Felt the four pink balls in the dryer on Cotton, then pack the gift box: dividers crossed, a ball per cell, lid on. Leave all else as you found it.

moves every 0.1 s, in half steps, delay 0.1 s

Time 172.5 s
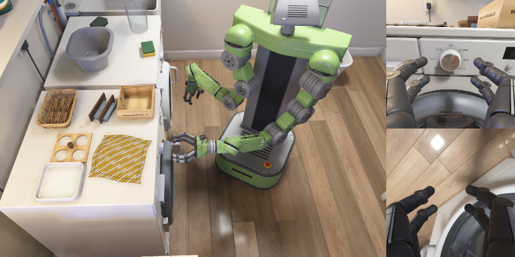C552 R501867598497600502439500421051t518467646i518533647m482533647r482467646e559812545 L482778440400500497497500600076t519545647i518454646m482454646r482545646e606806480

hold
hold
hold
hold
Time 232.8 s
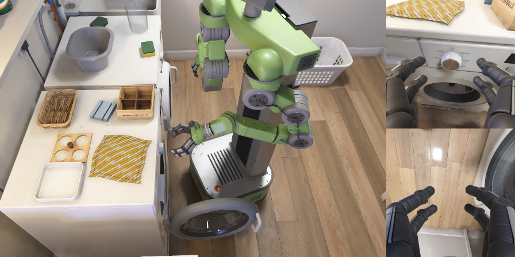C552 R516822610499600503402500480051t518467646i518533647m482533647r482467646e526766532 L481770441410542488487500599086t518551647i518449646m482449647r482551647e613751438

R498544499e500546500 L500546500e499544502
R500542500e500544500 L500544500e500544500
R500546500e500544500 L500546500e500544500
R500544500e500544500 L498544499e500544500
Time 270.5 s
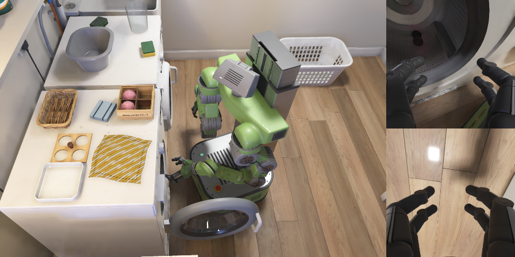C552 R516920610499600503402500480051t518467646i518533647m482533647r482467646e525867532 L472858455422559523527498596086t518551647i518449647m482449646r482551647e585862448

L450528474497460494500
L449528480499460495500
L446526485500460496500
L440528484500460496500
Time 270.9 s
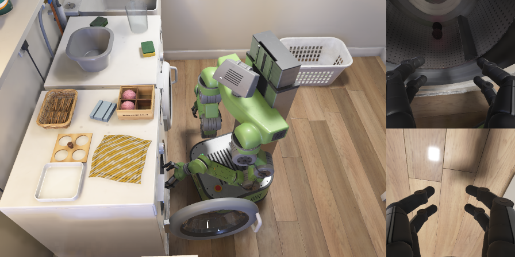C552 R516920610499600503402500480051t518467646i518533647m482533647r482467646e525867532 L463863450422562504503499600086t518551647i518449647m482449646r482551647e579864445

L428534482499460495500
L414540481499464497500
L404542482498476499500
L400544482500490500500
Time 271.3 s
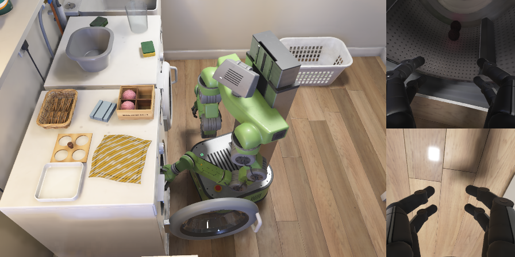C552 R516920610499600503402500480051t518467646i518533647m482533647r482467646e525867532 L448872445426565483478500597086t518551647i518449647m482449646r482551647e564866445

L396542484501502503500
L395540486501510503500
L393540485500514504500
L393540485500514504500
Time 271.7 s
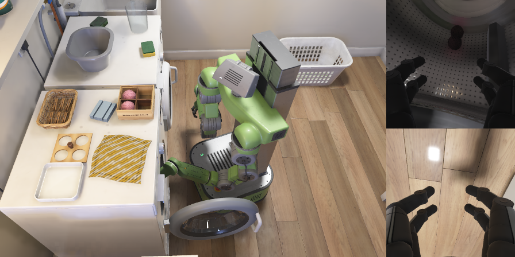C552 R516920610499600503402500480051t518467646i518533647m482533647r482467646e525867532 L423882441425565485481500598086t518551647i518449647m482449646r482551647e543866446

L395540486500514504500
L395538486500514504500
L395538486501514505500
L400534486501514505500
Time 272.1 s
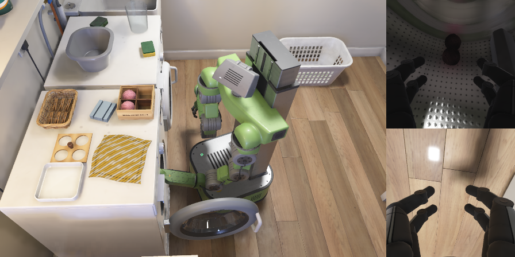C552 R516920610499600503402500480051t518467646i518533647m482533647r482467646e525867532 L404891438423563491489500599086t518551647i518449647m482449646r482551647e531864445

L421526489500512504500
L446516494501508503500
L471504498501504503500
hold
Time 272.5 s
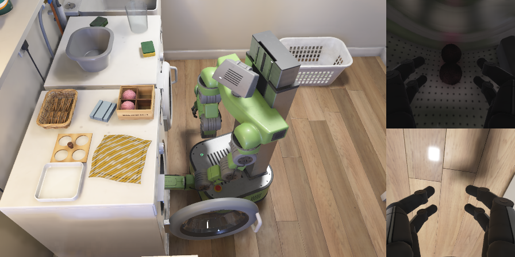C552 R516920610499600503402500480051t518467646i518533647m482533647r482467646e525867532 L390897436422562497496500600086t518551647i518449647m482449646r482551647e517859443

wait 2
L500498500
hold
L499498502
L499498502
hold
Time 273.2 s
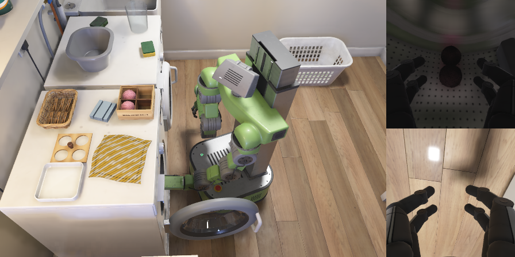C552 R516920610499600503402500480051t518467646i518533647m482533647r482467646e525867532 L389896436421561497496500600086t518551647i518449647m482449646r482551647e515858442

hold
L500498500
Re500512500 L498500499t500495500i500503500m500504500r500498500e498510499
L494510499t500493500i500508500m500509500r500492500
L487522499i500511500m500506500r500489500
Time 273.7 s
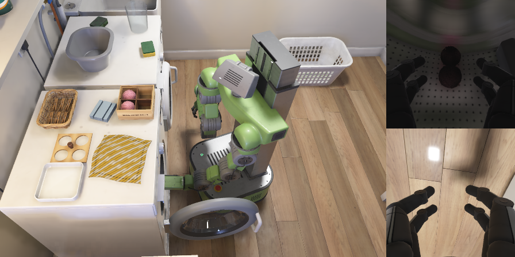C552 R516920610499600503402500480051t518467646i518533647m482533647r482467646e525869532 L388898436421562497496500600079t518547647i518452647m482452646r482549647e515859442

L479530500t500498500i500505500m500506500r500495500
L479538500i500504500m500505500r500495500
L479536500i500502500
L484528500t500497500
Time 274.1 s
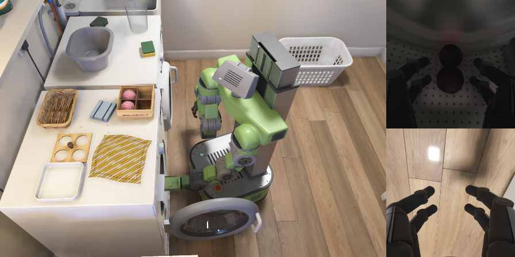C552 R516920610499600503402500480051t518467646i518533647m482533647r482467646e525869532 L385904436421562497496500600071t518545647i518458647m482458646r482542647e511858442

L491516500t500495500
Lt500499500i500502500m500502500r500498500
Lt500496500i500508499m500507500r500492499
Lt500498500i500501500m500500501r500500499
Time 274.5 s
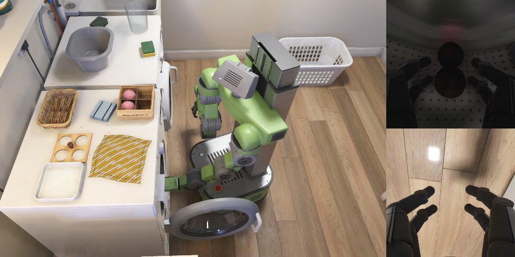C552 R516920610499600503402500480051t518467646i518533647m482533647r482467646e525869532 L383907436421561497496500600066t518542647i518460647m482461646r482539647e508856442

Li500502500m500502500r500498500
Lt500494500i500505500m500505500r500495500
Lt500488500i500509500m500511500r500491501
Lt500488500i500505500m500505500r500495500
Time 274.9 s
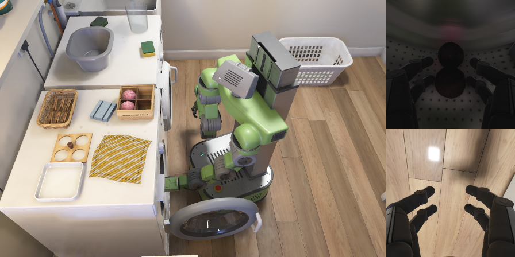C552 R516920610499600503402500480051t518467646i518533647m482533647r482467646e525869532 L383907436421561497496500600052t518535647i518467646m482465647r482535647e508856442

Lt500495500i500505500m500499500r500501500
Lt500498500i500503500m500505499r500495499
Lt500493498i500514497m500516497r500484497
Lt500485495i500523493m500527493r500473493
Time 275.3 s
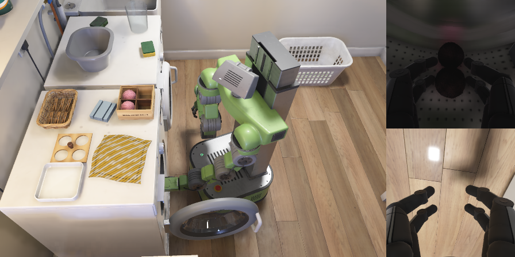C552 R516920610499600503402500480051t518467646i518533647m482533647r482467646e525869532 L383907436421561497496500600041t518528647i518472646m482465647r482535647e508856442

Lt500483494i500525491m500531491r500469491
Lt500492497i500512496m500526493r500474493
Lt500512504i500483506m500506500r500494500
Lm500507500r500493500
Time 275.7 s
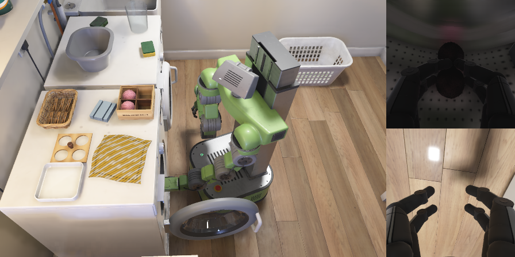C552 R516920610499600503402500480051t518467646i518533647m482533647r482467646e525869532 L383907436421561497496500600003t518513642i518494639m482468647r482531647e508856442

Lm500507500r500493500
Lm500509499r500491499
Lm500510498
L500494500m500510498r500490498
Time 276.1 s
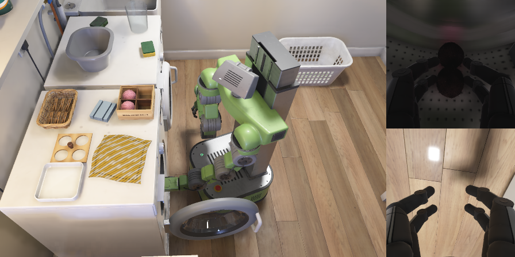C552 R516920610499600503402500480051t518467646i518533647m482533647r482467646e525869532 L383907436421561497496500600037t518527646i518474647m482468648r482531648e508856442

L500478500m500511498r500489498
L504458500m500511498r500488498
L523436504m500512497
L548424509500498500500m500513497r500487497
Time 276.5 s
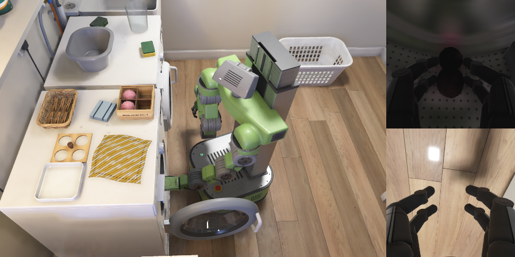C552 R516920610499600503402500480051t518467646i518533647m482533647r482467646e525869532 L383901436421561497496500600038t518527646i518473647m482469647r482531648e509856442

L576430511501496503500r500487497
L594444512m500514497r500486497
L605454514501496503500
L607454515500496504500m500514496r500486496
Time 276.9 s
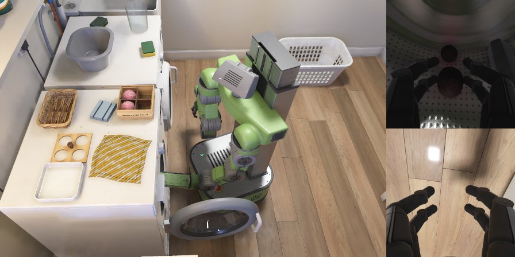C552 R516920610499600503402500480051t518467646i518533647m482533647r482467646e525869532 L400888439420560496494500600038t518527646i518473647m482470647r482530647e523862444

L607456515m500515496r500485496
L605454514499496502500
L605454514499496502500m500515496r500485496
L607454515501496503500m500515496
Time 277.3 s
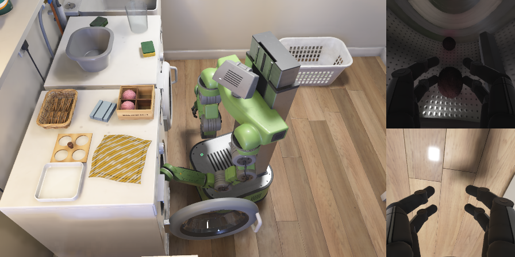C552 R516920610499600503402500480051t518467646i518533647m482533647r482467646e525869532 L424877442419558493491500600038t518527646i518473647m482471647r482529647e547867445

L606454517501498503500m500515496r500485496e590504500
L603454517501500503500m500516496r500485496e585502496
L601450521499510502500r500485496e584496495
L598446526501520503500r500484496e582488494
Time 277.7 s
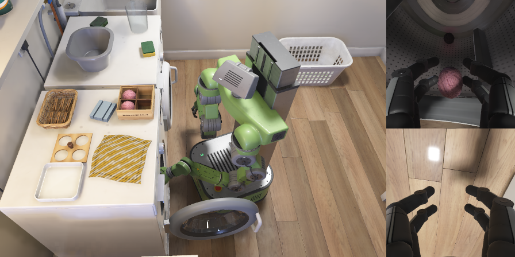C552 R516920610499600503402500480051t518467646i518533647m482533647r482467646e525869532 L443869445418556493491499600038t518527646i518473647m482472647r482528647e561867445

L589444530501528503500
L576446532501536503500
L566448533501540503500
L559450534501540503500
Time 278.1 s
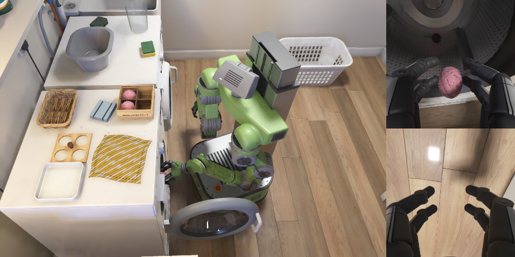C552 R516920610499600503402500480051t518467646i518533647m482533647r482467646e525869532 L461857452417554511513500599038t518527647i518473647m482472646r482528647e576864445

L553448540501540505500m500516496
L550446545503540506500
L545442554506540510500
L540436560506538513500r500484495
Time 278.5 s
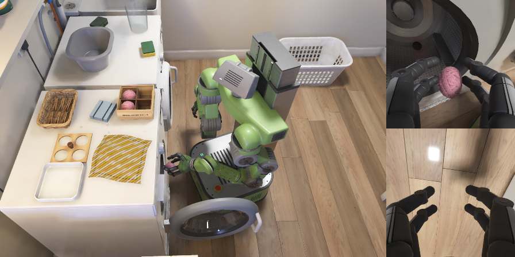C552 R516920610499600503402500480051t518467646i518533647m482533647r482467646e525869532 L472846461421551534539500592038t518527647i518473647m482473646r482527647e582861448

L533430567510536515500m500515496e487496499
L527424570512534516500e473500494
L520412562512530516500
L515400550509526512500r500485496
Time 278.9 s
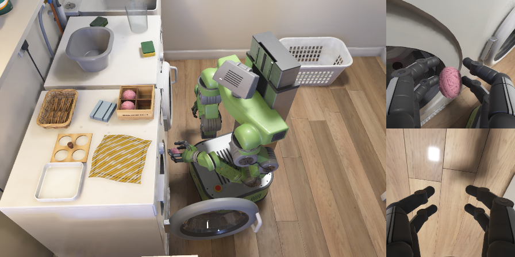C552 R516920610499600503402500480051t518467646i518533647m482533647r482467646e525869532 L478831476427540555560500580038t518527647i518473647m482473646r482527646e580860447

L509392533506520506500
L502388520503514502500
Re500502500 L500386509502512501500m500514496e402444490
Re500504500 L499384506502510501500e391442489
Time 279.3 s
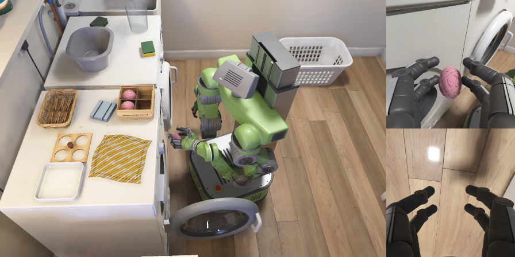C552 R516920610499600503402500480051t518467646i518533647m482533647r482467646e525869532 L480808482433535566570500572038t518527647i518473647m482473646r482526646e565853446

Re500504500 L500386504501510503500e391436486
Re500504500 L500392504501508503500r500486497e385434483
Re500504500 L501394503500508500500e373428481
Re500504500 L501392503500508500500e374416479
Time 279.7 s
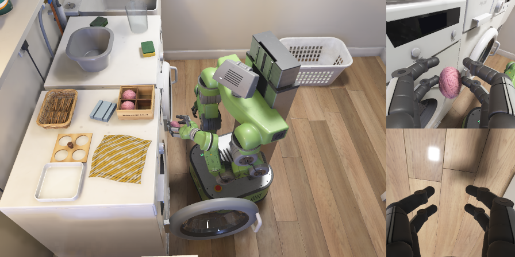C552 R516920610499600503402500480051t518467646i518533647m482533647r482467646e525869532 L480785483437534570575500567038t518527647i518473647m482473646r482526646e542839443

L500386504502508501500
L501384505502510501500m500514497r500487496
L501384505502510501500
L501382505501508503500
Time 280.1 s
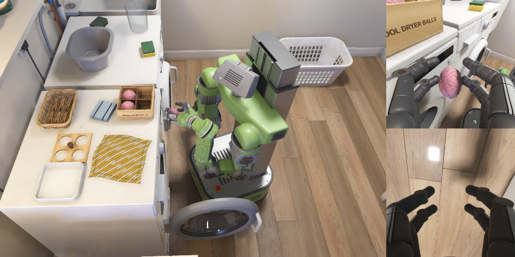C552 R516920610499600503402500480051t518467646i518533647m482533647r482467646e525870533 L480762484443535574579500561038t518527647i518473647m482473647r482526647e521820439

L500382504501508503500
L499382506502508501500m500513496
L481390510500502496500r500488497
L456400516498496492500
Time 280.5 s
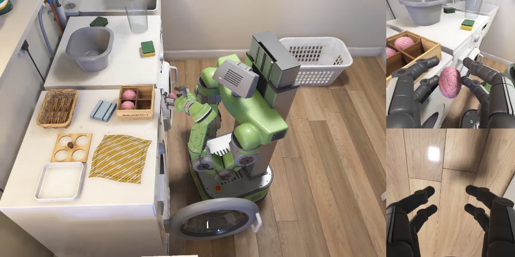C552 R516920610499600503402500480051t518467646i518533647m482533647r482467646e525870533 L478735486448537577582499557038t518527647i518473647m482473647r482526646e512789438

L427428523495486485500
L407462525492478482500
L397490527490472478500r500488497
L395504527490470478500
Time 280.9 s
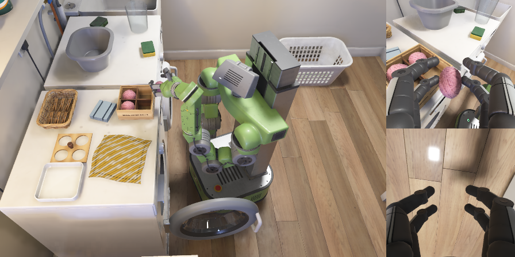C552 R516920610499600503402500480051t518467646i518533647m482533647r482467646e525870533 L463726490445547569576493565038t518527647i518473647m482474647r482526647e510774445

L411508523492474482500r500489497
Re500502500 L434508515494480487500e502468529
Re500504500 L463504509497488494500m500512497e512478516
L485502503
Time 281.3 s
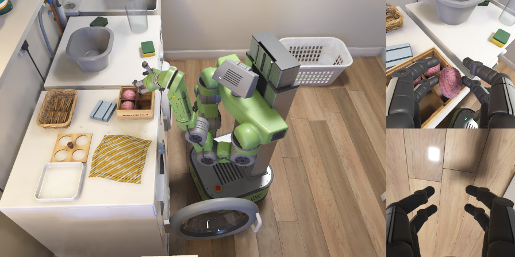C552 R516920610499600503402500480051t518467646i518533647m482533647r482467646e525870533 L446727494442559557563488577038t518527647i518473647m482474646r482527647e508762454

hold
Lm500511497
hold
hold
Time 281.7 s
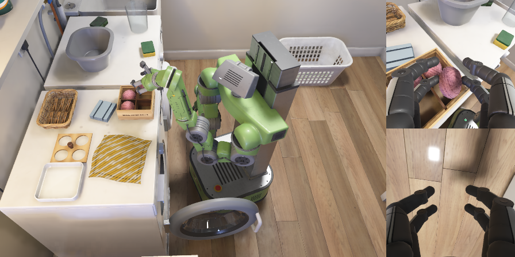C552 R516920610499600503402500480051t518467646i518533647m482533647r482467646e525870533 L445728494442559556563488577038t518527647i518473647m482474646r482527647e508763454

Lr500489497
L504498498
Lm500511497
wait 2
L503516499
L504532500m500510497e511528501
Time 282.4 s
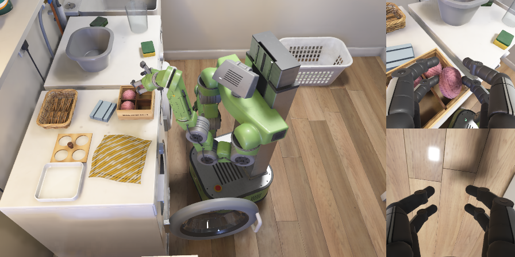C552 R516920610499600503402500480051t518467646i518533647m482533647r482467646e525870533 L445729494442558556563488577038t518527647i518473647m482474646r482527647e508764454

L503542499
L503540499r500490497
L503538499
L503534499498500499500
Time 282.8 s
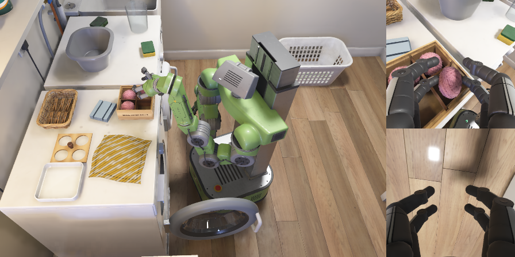C552 R516920610499600503402500480051t518467646i518533647m482533647r482467646e525871533 L445736494441558556563488577038t518527647i518473647m482473646r482527647e509771454

L503520499
hold
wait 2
Lt500506500i500494500m500504498r500496498
Lt500508500i500492500m500500499r500499498
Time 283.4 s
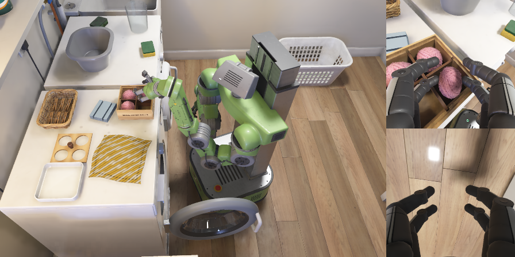C552 R516920610499600503402500480051t518467646i518533647m482533647r482467646e525871533 L445740494442559556562489577038t518527647i518473647m482473646r482527646e510775454

Lm500499499r500501498
Lm500498500r500502499
Lm500498500r500502500
Lm500497500r500503501
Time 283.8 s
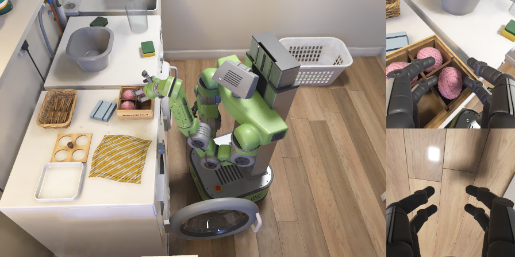C552 R516920610499600503402500480051t518467646i518533647m482533647r482467646e525871533 L445740494442559556562489577053t518535646i518466647m482471646r482529645e510775454

Lm500496500r500504501
Lm500496501r500504501
Lm500497501r500503501
Lr500502501
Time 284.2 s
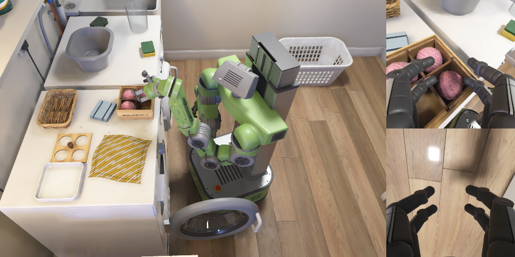C552 R516920610499600503402500480051t518467646i518533647m482533647r482467646e525871533 L445740494442559556562489577053t518535646i518466647m482467646r482533646e510775454

hold
L501488498t500505500i500494500m500493500r500506500
L503470499t500511500i500489500m500485500r500511500
L518450492502504504500t500515500i500484500m500483500r500515500
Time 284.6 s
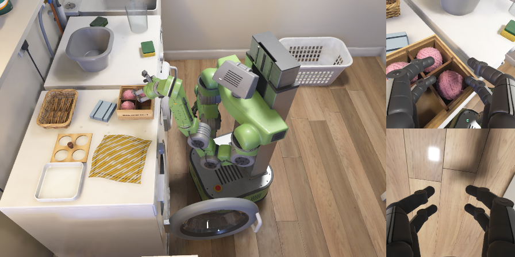C552 R516920610499600503402500480051t518467646i518533647m482533647r482467646e525871533 L445740494442559556562489577055t518536646i518465647m482465647r482536647e510774454

L542436483507508511500m500488500r500512500
Re500498500 L567438467512514519500m500495500e517496462
L587456457517518523500
L597472454519520527500
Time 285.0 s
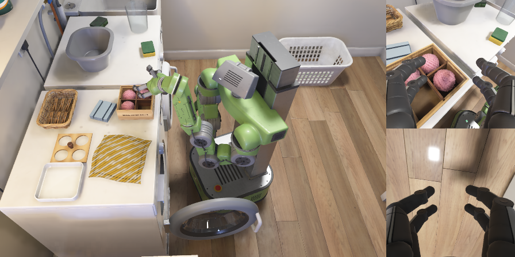C552 R516920610499600503402500480051t518467646i518533647m482533647r482467646e525871533 L453728491441552562567490573084t518550647i518450647m482449647r482550647e512768450

L602480455521522528500
L602498459519522527500
L599526464516520525500
L584558479512516519500
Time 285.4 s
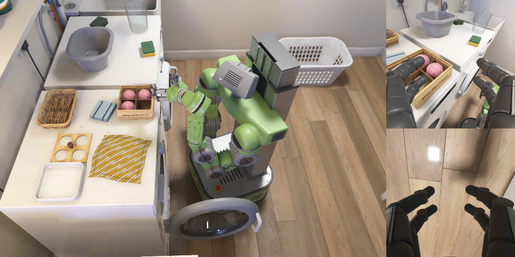C552 R516920610499600503402500480051t518467646i518533647m482533647r482467646e525871533 L473723482442531576578495562086t518551646i518449647m482449647r482551647e513780435

L555590497507508511500
L526610510501500503500
L507616520497496498500
L499614522496494495500
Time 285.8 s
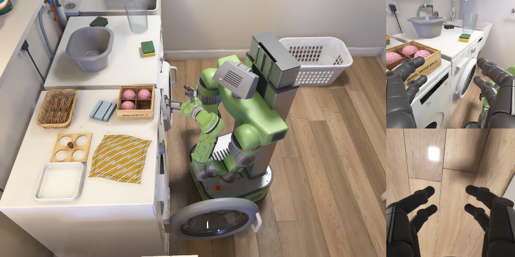C552 R516920610499600503402500480051t518467646i518533647m482533647r482467646e525871533 L485742481443520580581500558086t518551646i518449647m482449647r482551647e516809430

L496614523494494494500
L497612521494494494500
L497612521493494496500
L494612522495492497500
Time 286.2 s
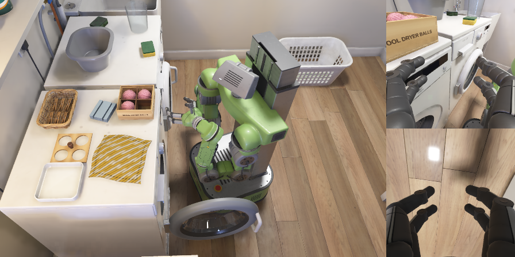C552 R516920610499600503402500480051t518467646i518533647m482533647r482467646e525871533 L484766486440524576578499562086t518551646i518449647m482449647r482551647e523831439

L494612522496492495500
L496612523496492495500
L497612521494494494500
L497614521493494496500
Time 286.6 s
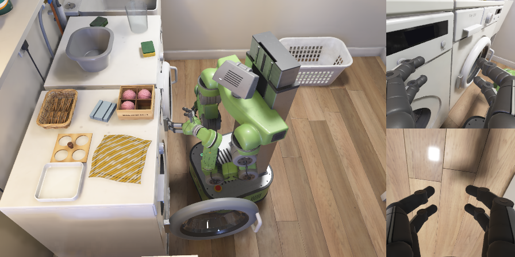C552 R516920610499600503402500480051t518467646i518533647m482533647r482467646e525871533 L483790491436527572574499567086t518551646i518449647m482449647r482551647e535851446

L496612523495492497500
L496612519496492495500
Re500498500 L496614511494492494500e616554486
Re500496500 L494614494493488492500e635530473
